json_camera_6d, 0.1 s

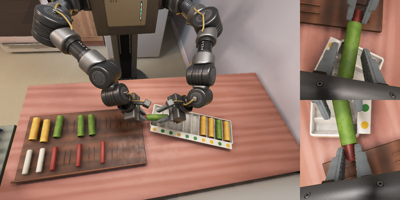R -31 73 682, 41 43 80, 4 87 -49, 17. L 45 71 681, -65 39 65, -4 -87 49, 41. Base. Camera 725, 10 -49 -87
{"right": {"position": [-0.031, 0.073, 0.682], "rotation": [0.910, -0.233, -0.342, 0.040, 0.872, -0.487], "gripper": 0.017}, "left": {"position": [0.045, 0.071, 0.681], "rotation": [-0.755, -0.293, -0.586, -0.040, -0.872, 0.487], "gripper": 0.041}, "base": [0.000, 0.000, 0.000]}

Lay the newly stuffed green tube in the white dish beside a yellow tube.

{"right": {"position": [-0.031, 0.073, 0.682], "rotation": [0.910, -0.233, -0.342, 0.040, 0.872, -0.487], "gripper": 0.015}, "left": {"position": [0.035, 0.076, 0.690], "rotation": [-0.755, -0.292, -0.587, -0.041, -0.872, 0.487], "gripper": 0.041}, "base": [0.000, 0.000, 0.000]}
